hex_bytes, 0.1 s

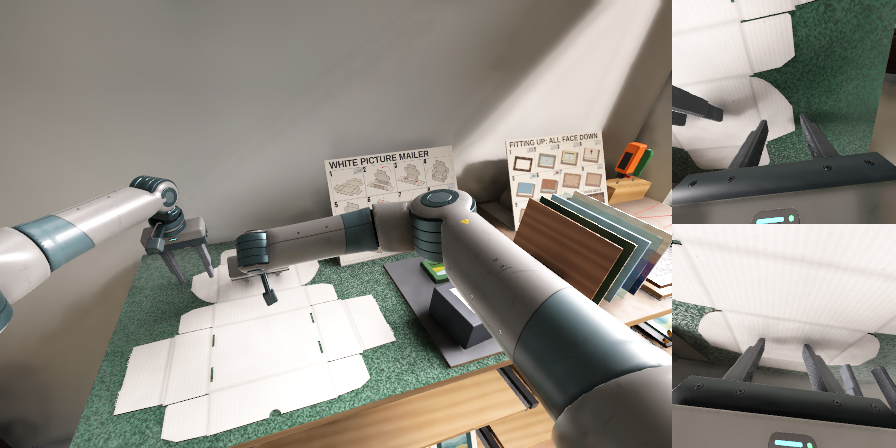R -198 551 623, -18 76 62, -96 0 -29, 70. L -364 539 606, 4 99 16, -96 8 -28, 60. Base. Camera 571, 0 53 85, 100 0 0

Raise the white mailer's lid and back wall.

80080080080080080073F7FA7F380580080080087F800800800
